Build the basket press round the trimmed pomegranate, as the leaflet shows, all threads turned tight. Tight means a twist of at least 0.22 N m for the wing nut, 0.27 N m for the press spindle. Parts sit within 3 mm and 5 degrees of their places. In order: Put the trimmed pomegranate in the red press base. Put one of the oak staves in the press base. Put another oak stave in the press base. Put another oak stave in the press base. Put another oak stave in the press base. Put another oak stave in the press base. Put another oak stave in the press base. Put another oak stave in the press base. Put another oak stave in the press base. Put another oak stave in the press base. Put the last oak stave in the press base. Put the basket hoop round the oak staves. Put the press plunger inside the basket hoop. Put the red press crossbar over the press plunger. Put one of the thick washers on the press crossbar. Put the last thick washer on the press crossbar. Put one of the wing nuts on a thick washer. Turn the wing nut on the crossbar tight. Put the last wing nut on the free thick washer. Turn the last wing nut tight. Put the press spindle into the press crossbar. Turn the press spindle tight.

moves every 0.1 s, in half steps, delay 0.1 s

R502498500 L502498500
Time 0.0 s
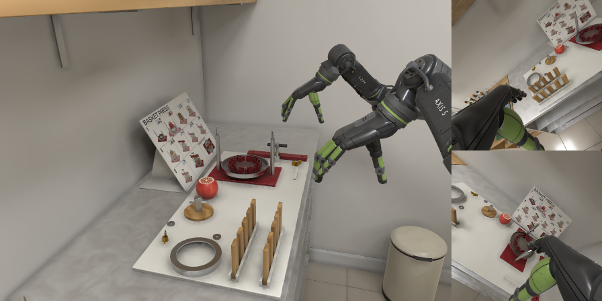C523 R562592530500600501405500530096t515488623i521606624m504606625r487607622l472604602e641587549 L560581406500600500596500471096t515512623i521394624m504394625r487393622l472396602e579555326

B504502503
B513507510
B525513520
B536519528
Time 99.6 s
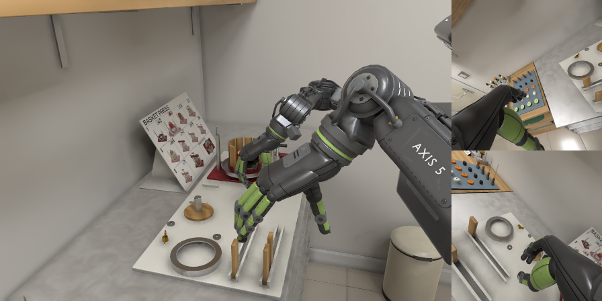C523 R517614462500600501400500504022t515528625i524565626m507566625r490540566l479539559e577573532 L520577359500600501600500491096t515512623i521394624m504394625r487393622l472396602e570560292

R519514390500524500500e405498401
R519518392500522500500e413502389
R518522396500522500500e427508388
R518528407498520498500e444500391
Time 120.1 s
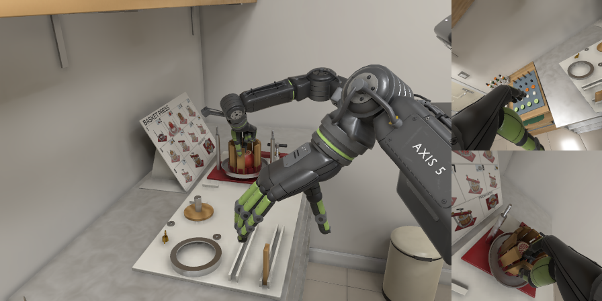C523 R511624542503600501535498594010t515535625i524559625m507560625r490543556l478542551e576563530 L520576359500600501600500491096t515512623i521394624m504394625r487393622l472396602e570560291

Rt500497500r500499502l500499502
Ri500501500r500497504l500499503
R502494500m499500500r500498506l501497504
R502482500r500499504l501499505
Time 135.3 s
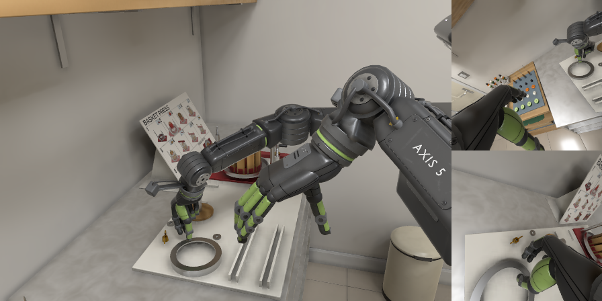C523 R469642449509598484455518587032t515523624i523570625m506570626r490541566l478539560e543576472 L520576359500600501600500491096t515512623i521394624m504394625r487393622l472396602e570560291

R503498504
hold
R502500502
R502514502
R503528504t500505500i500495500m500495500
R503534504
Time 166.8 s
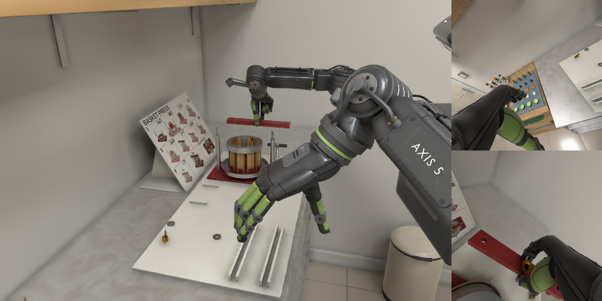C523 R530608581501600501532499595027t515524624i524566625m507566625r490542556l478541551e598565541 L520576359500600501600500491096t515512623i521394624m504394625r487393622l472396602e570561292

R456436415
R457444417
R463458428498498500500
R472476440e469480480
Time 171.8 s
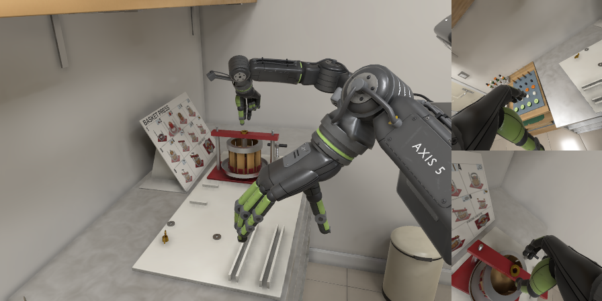C523 R516598556501600499531501595047t515516624i523578626m507578625r490540563l479539559e584558534 L520576359500600501600500491096t515512623i521394624m504394625r487393622l472396602e570560291

Rr500500502l500500501
Rr500500502
R502498500
R502500500r500500501
hold
R502498500
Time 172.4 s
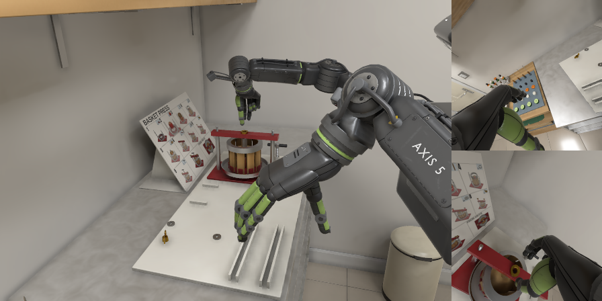C523 R516598556501600499531501595047t515516624i523578626m507578625r490540566l478539560e584559534 L520576359500600501600500491096t515512623i521394624m504394625r487393622l472396602e570560291

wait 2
Rt500499500i500501500m500499500
Rt500493501i499508501m499489495
Rt500483501i496518501m498474480
Rt500477499i495523498m499469460
Rt500480498i494518497m501481462
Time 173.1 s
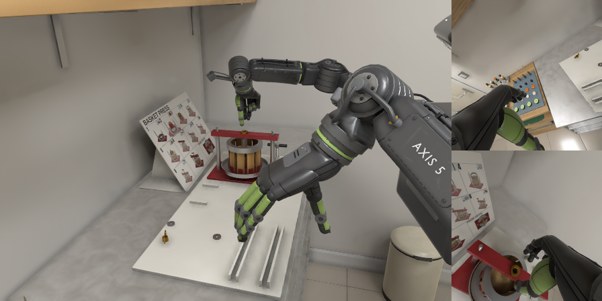C523 R516598556501600499531501595052t515508625i522587627m505563617r490540566l478539560e584559534 L520576359500600501600500491096t515512623i521394624m504394625r487393622l472396602e570560291

Rt500488498i495510497m501494474
Rm501499489
Ri499500500m500499494
hold
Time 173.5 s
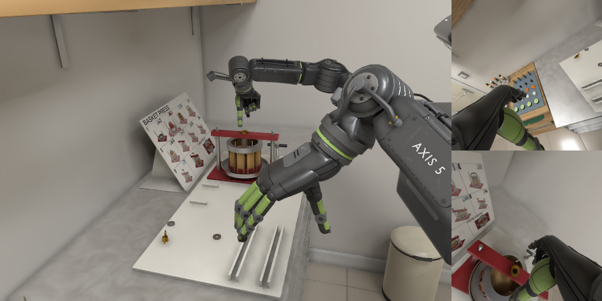C523 R516598556501600499531501595071t515488623i515604624m506544577r490540566l478539560e584559534 L520576359500600501600500491096t515512623i521394624m504394625r487393622l472396602e570560291

R501496494502498500500t500511501i500488501
R498492482502492500500i500488501
R493496463500484500500t500512500i500488498
R488508439500476500500t500510495i500489488
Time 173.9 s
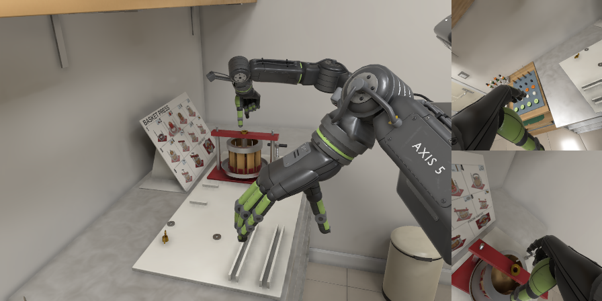C523 R515598555502600500528500596057t515497624i515594626m506543574r490540566l478539560e584558534 L520576359500600501600500491096t515512623i521394624m504394625r487393622l472396602e570560291

R483520424500468500500t500512489i501487483
R481526416500464500500t501512484i501490486e491502496
R481530414500464500500t501510487i501491494e491498494
R481532414498464500500t500508493i500497499
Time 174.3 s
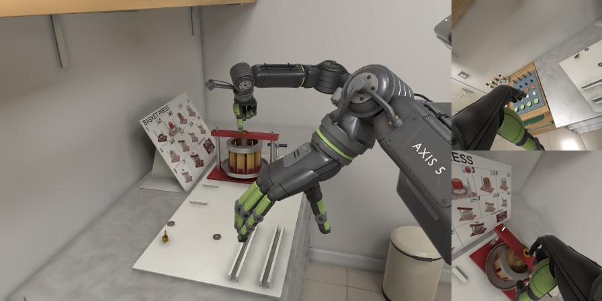C523 R511602540502600500507499600033t516513614i516578609m506543574r490540566l478539560e583559533 L520576359500600501600500491096t515512623i521394624m504394625r487393622l472396602e570560292

R481534416498464500500t500503498i501496500
R482534418500464500500t500501499i500499499
R482534418500464500500t500503499i500496499m500500499r500500499l501500499
R482534418498464500500i500499500m500501500r500500501l501500500
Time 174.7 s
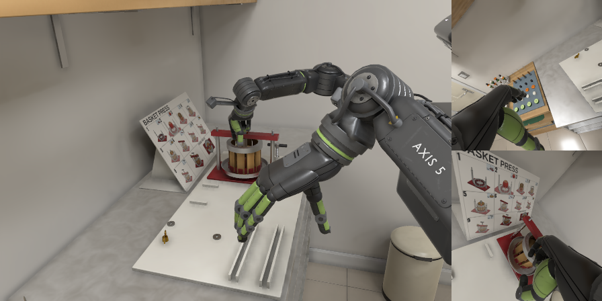C523 R506610522502600501480499598024t516519607i517572608m506543574r490540566l478539560e579561531 L520576359500600501600500491096t515512623i521394624m504394625r487393622l472396602e570560292

R482536418498462500500i500497499r500500499l500500499e474508483
R482538418498464500500t501501500i500501500m500500501r500500501l500500501e471506479
R482538418500464500500e469506476
R480538420500464502500
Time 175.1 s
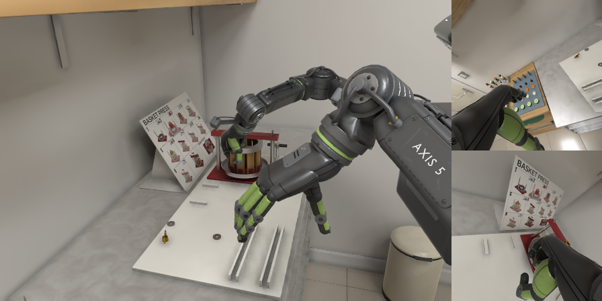C523 R502618504502600501454500589020t516522606i517570607m506544574r490540566l479539559e574563528 L520576359500600501600500491096t515512623i521394624m504394625r487393622l472396602e570560292

R482540422498464502500
R482540422498464500500l500500499
R482540422498464500500
R482542422498464502500e467518468
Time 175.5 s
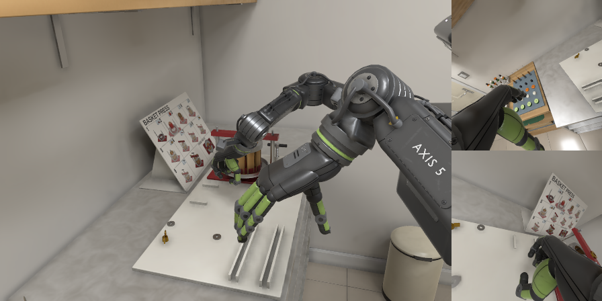C523 R497627486501600501431500573020t517522606i517572607m506544575r490540566l479539560e567566522 L520576359500600501600500491096t515512623i521394624m504394625r487393622l472396602e570560292

R482544422500462502500e469516467
R483546424500462500500e468518464
R484548430498464500500
R485550436498466502500
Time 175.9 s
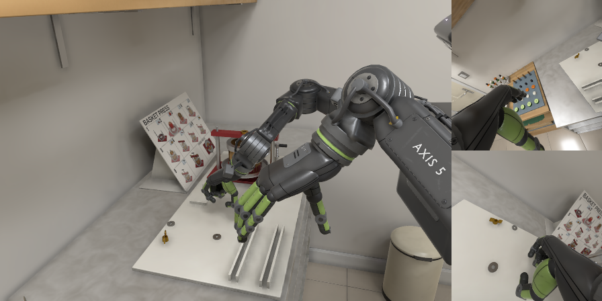C523 R492637469501600502414500551020t517522606i517572607m506544575r490540566l478539559e560570515 L520576359500600501600500491096t515512623i521394624m504394625r487393622l472396602e570560291

R490546451498472502500
R495534473498482500500
R498520490498490500500
hold
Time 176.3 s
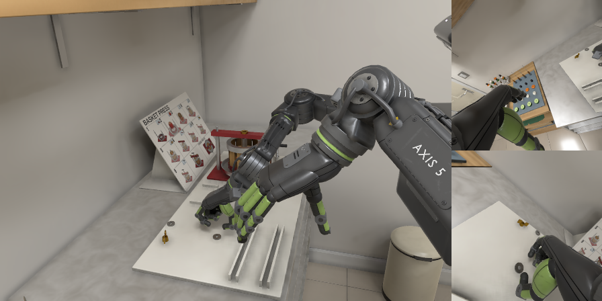C523 R489647458500600501405500532020t517522606i517572607m506544575r490540566l478539559e556575510 L520576359500600501600500491096t515512623i521394624m504394625r487393622l472396602e570560292

R502500502
hold
R502498502
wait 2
R503498504
hold
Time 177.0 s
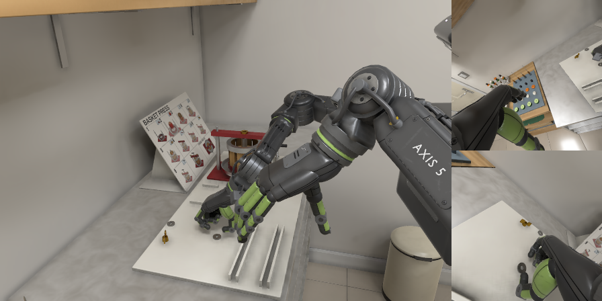C523 R489648458500600501405500530020t517522606i517572607m506544575r490540566l478539559e556576510 L520576359500600501600500491096t515512623i521394624m504394625r487393622l472396602e570560292

hold
hold
R501510504
R501522504
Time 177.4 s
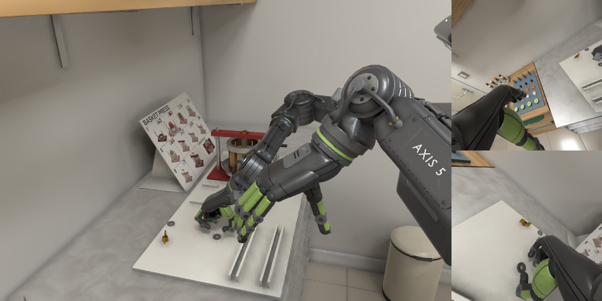C523 R489649458500600501405500530020t517522606i517572607m506544575r490540566l478539559e556576510 L520576359500600501600500491096t515512623i521394624m504394625r487393622l472396602e570560292

R502528502
R502524500t500505500i500496500
R502516502e494504491
R502508502i500495500
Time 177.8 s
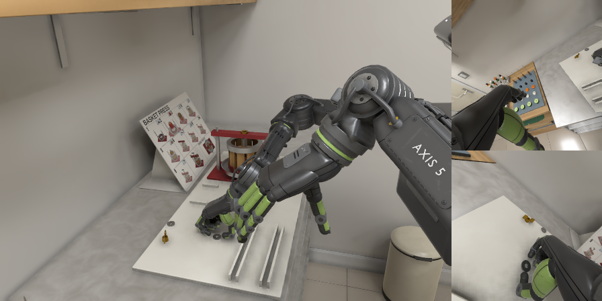C523 R489654459500600501405500530017t517525606i517570607m506544575r490540566l478539559e556580510 L520576359500600501600500491096t515512623i521394624m504394625r487393622l472396602e570560292

R502502502i500495500
Rt500501500
Rt500502500i500496500
Rt500503500i500496500
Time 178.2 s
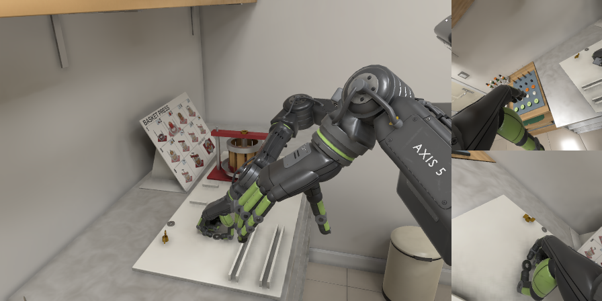C523 R489655459500600501405500530012t517528606i518565607m506543574r490540566l478539559e556579509 L520576359500600501600500491096t515512623i521394624m504394625r487393622l472396602e570560292

Rt501503500i501496500
Rt501503500i501496500
Rt500500499i500499500r500500499
Rt500502498i500497498m500500498r500500498l501500499
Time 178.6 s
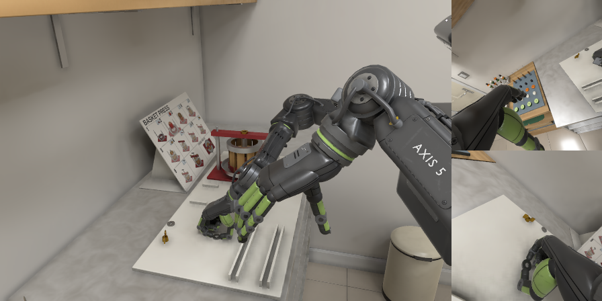C523 R489655459500600501405500530009t518530606i518563608m506543574r490540566l478539559e556579509 L520576359500600501600500491096t515512623i521394624m504394625r487393622l472396602e570560292

Rm500500497r500500497l501500497
Rt500503499i500496499m500500497r500500497
Rt500503499i501495499m500500497r500500497l500500498
R502498502t500504499i501494498m500500497l500501498
R502496502i501493498m500500497r500501498
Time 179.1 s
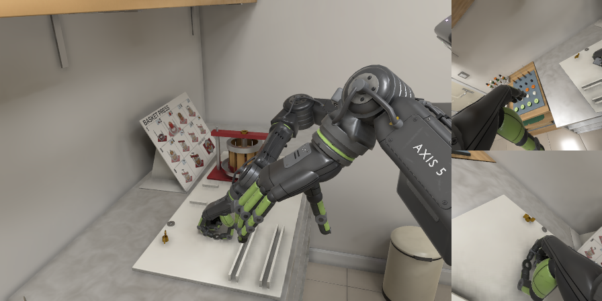C523 R489655459500600501405500530008t518530606i518564607m506543571r490540563l479539556e556579509 L520576359500600501600500491096t515512623i521394624m504394625r487393622l472396602e570560292

R502494500t500506498i501493497m500500497r500501498l500501498
R502490502
R502484502t500508497i501491496m500500497r500501497l500501498
R500478502
